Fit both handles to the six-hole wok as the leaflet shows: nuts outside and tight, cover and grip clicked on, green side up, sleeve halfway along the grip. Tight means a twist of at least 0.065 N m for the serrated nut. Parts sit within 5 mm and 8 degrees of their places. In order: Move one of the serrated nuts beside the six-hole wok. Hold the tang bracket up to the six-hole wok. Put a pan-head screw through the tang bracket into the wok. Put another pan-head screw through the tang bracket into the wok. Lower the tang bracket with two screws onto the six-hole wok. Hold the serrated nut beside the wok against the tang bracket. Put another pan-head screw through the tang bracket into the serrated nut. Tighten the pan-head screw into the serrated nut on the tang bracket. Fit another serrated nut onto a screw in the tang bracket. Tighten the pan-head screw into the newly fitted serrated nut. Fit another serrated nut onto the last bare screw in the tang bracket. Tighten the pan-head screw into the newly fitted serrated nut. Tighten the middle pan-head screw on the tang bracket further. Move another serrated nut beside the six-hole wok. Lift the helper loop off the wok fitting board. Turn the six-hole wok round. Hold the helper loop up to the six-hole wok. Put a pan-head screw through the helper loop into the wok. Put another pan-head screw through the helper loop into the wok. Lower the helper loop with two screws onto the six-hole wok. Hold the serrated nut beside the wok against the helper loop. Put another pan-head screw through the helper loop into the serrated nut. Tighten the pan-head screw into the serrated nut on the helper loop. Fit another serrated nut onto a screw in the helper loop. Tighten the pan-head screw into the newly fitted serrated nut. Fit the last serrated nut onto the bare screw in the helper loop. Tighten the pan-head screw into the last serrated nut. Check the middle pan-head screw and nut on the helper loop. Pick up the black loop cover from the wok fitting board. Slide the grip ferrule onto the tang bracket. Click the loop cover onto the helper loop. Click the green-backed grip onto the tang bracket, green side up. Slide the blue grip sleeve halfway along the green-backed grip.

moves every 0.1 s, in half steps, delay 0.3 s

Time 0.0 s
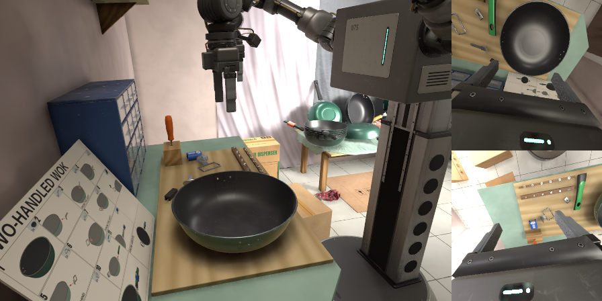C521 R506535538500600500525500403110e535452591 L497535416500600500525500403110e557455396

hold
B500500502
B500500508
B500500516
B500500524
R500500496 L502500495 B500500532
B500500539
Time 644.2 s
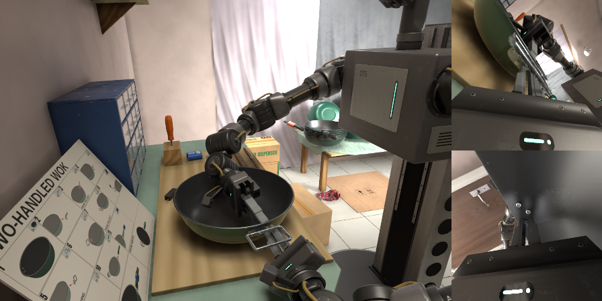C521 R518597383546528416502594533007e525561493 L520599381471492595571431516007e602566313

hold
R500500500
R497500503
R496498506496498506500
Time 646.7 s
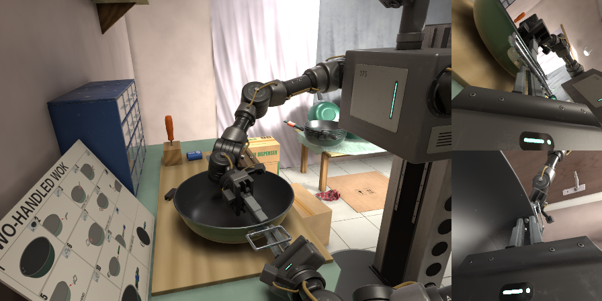C521 R517597383546528416503405469012e522547492 L520599381471492595571431516007e602566313

R501500502500500500488
hold
hold
hold
hold
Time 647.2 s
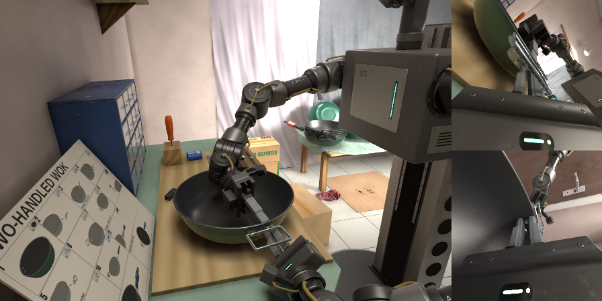C521 R518597383546529416505405470012e522548491 L520599381471492595571431516007e602566313

hold
R500500500510508480500
R500500500531520444500
R500500500547528416500
R500500500554530407500
R500498500553532405500
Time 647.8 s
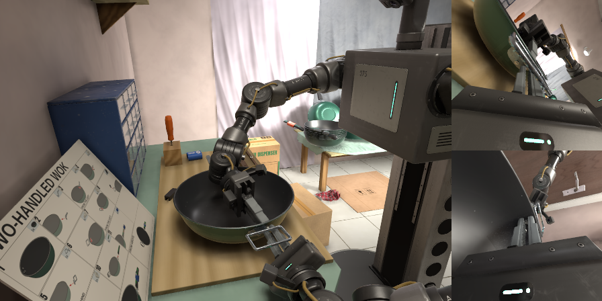C521 R518597383546528416500405468008e522548491 L520599381471492595571431516007e602566313

R500498500553534405500
R500498500553532405500
R500498500551532406500
R500498500553532405500
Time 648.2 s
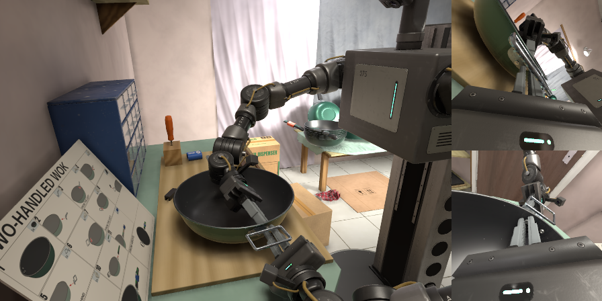C521 R518597383546529416447433448008e522550494 L520599381471492595571431516007e602566313

R500498500554532407500
R500498500553532405500
R500498500553534405500
R500500500551534406500
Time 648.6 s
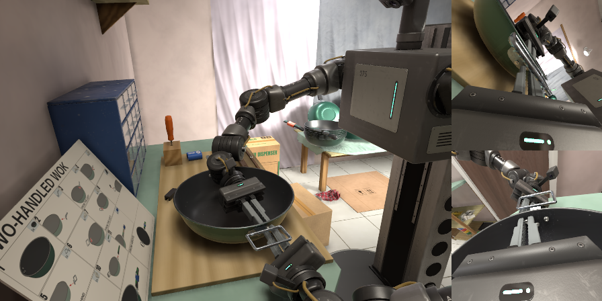C521 R518597383546528416412503453007e522554495 L520599381471492595571431516007e602566313

R500500500553532405500
R500500500553532405500
R500498500554532407500e514520483
R500498500541526426500
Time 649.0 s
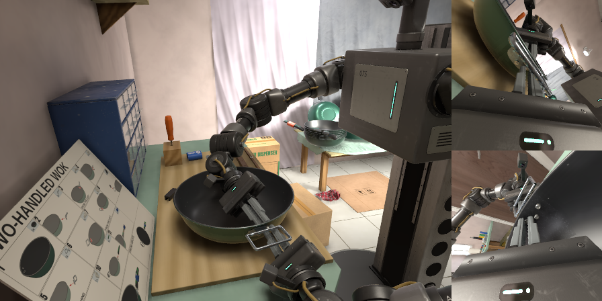C521 R518597383546529416431571486007e523558495 L520599381471492595571431516007e602566313

R500500500522514461500
R500500500506504489500
hold
hold
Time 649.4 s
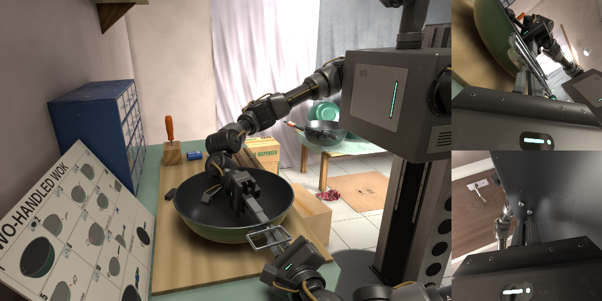C521 R518597383546529416496595530007e525562493 L520599381471492595571431516007e602565314

R500498500498500501510
R500498500500500500505
hold
hold
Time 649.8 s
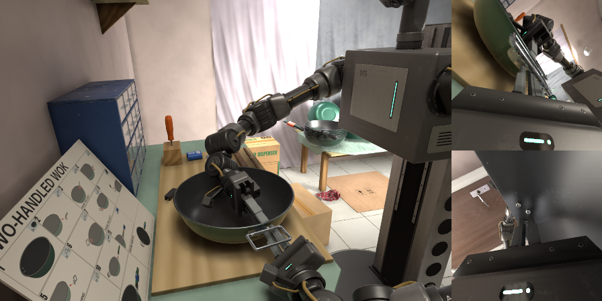C521 R518597383546528416502594533007e526562492 L520599381471492595571431516007e601565314

hold
hold
R499500503
R496498506
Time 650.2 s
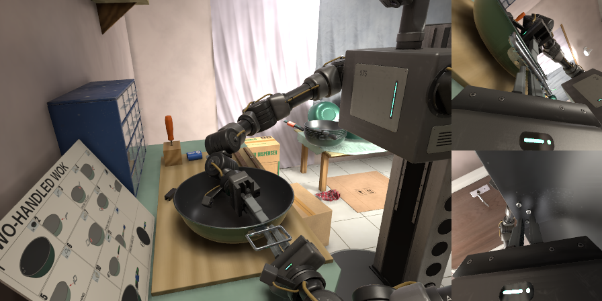C521 R518597383546528416502594533012e525562492 L520599381471492595571431516007e602566314

R496498506488492521500
R497498503468480555500
R500500500453472584500
R500500500447468595500
R501498502446468593500
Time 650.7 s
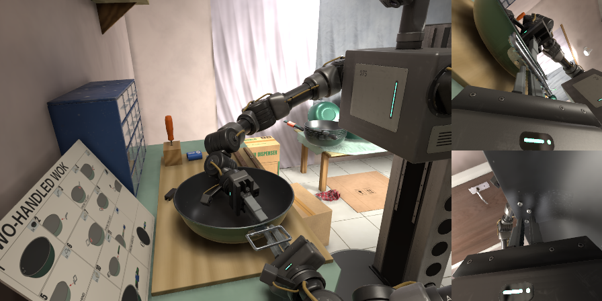C521 R517597384546528416492596528012e525561493 L520599381471492595571431516007e602565314

R501498502444468594500
R500500500445468596500
R500500500445468596500
R500500500446468593500
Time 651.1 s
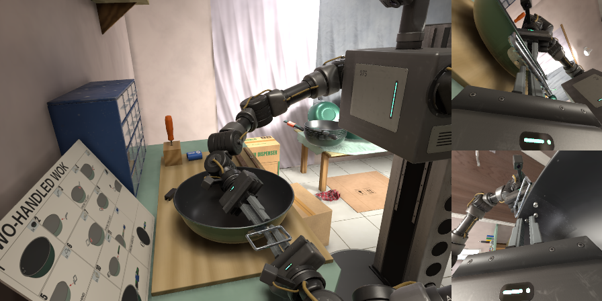C521 R517597384546528416432572487012e523558495 L520599381471492595571431516007e602565314

R501500502446468593500
R500500500446468593500
R500500500447468595500
R500500500447468595500
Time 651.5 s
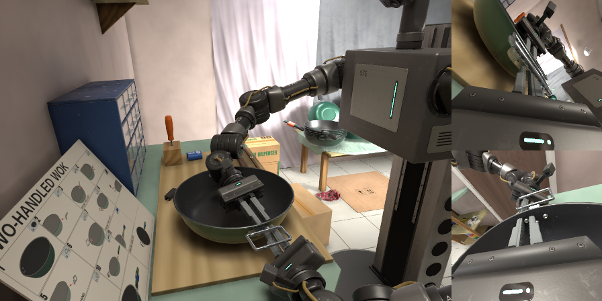C521 R517597384546528416412504453012e522555496 L520599381471492595571431516007e602565314

R500498500446468593500
R500500500446468593500
R500500500446468593500
R502500499457476575500
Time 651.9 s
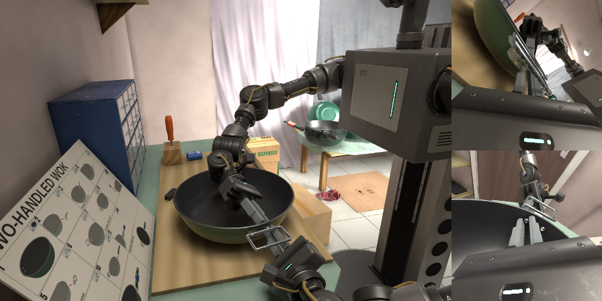C521 R517597384546529416446434448012e521550495 L520599381471492595571431516007e602565314

R503502497478488539500
R505502496
hold
hold
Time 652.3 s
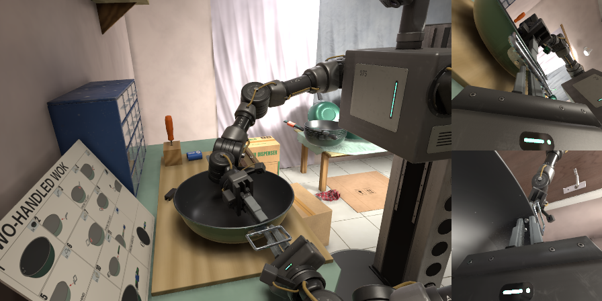C521 R517597383546529416503405469012e522548493 L520599381471492595571431516007e602565314

hold
R500500500500500500488
hold
hold
hold
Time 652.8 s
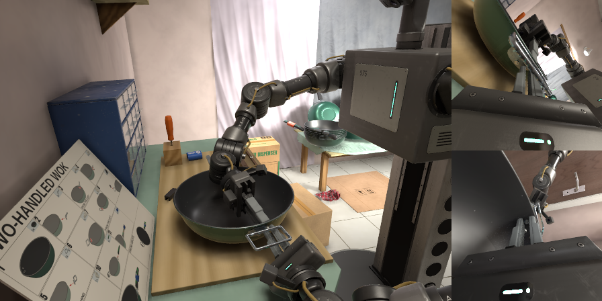C521 R518597383546529416504405470012e522548492 L520599381471492595571431516007e602565314

R500500500510506480500
R500500500531518444500
R500500500547528416500
R500500500553532405500
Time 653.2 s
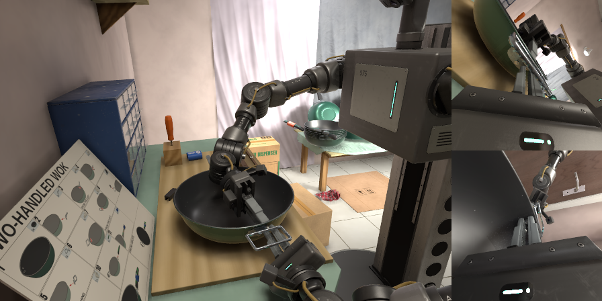C521 R518597383546529416505405470007e522548492 L520599381471492595571431516007e602565314

R500498500553532405500
R500498500553534405500
R500498500553534405500
R500498500551532406500
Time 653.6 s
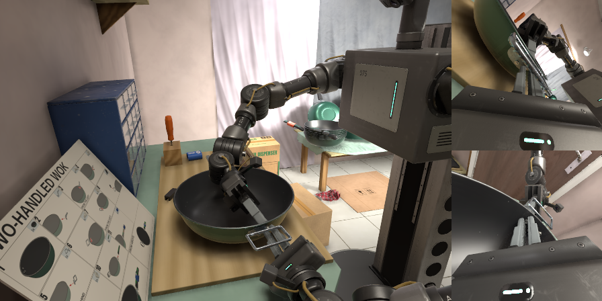C521 R518597383546529416454427450007e522550494 L520599381471492595571431516007e602565314

R499498498551532406500
R499500498553532405500
R500498500553534405500
R500498500553534405500
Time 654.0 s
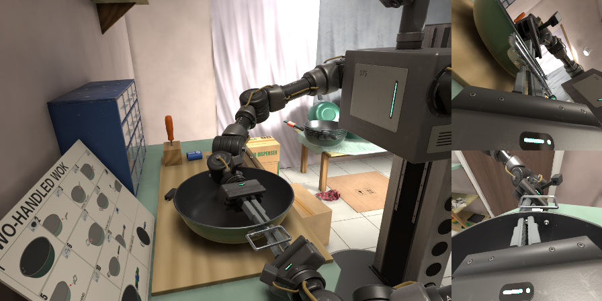C521 R518597383546528416414493450007e522554495 L520599381471492595571431516007e602565314

R500498500554532407500
R499500498553532405500
R499500498553532405500
R500498500553532405500
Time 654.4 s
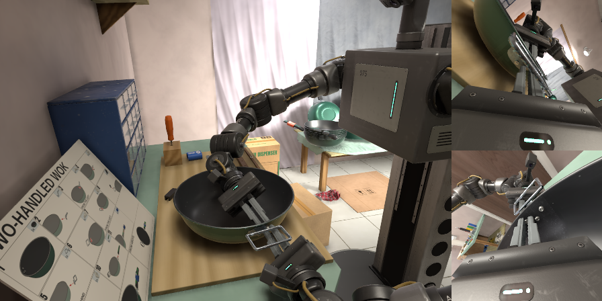C521 R518597383546528416426564481007e523558496 L520599381471492595571431516007e602566314

R500498500543526425500
R500498500520514462500
hold
hold
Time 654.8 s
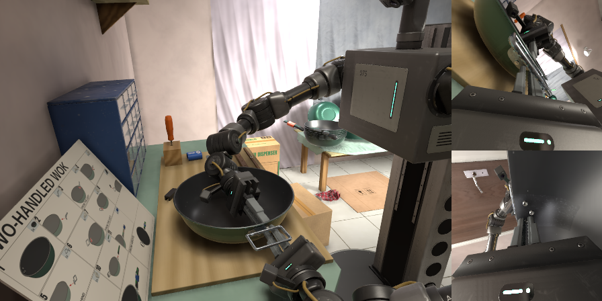C521 R518597383546529416484596524007e525561493 L520599381471492595571431516007e602565314

R500500500500500500510
R500500500500500500505
hold
hold
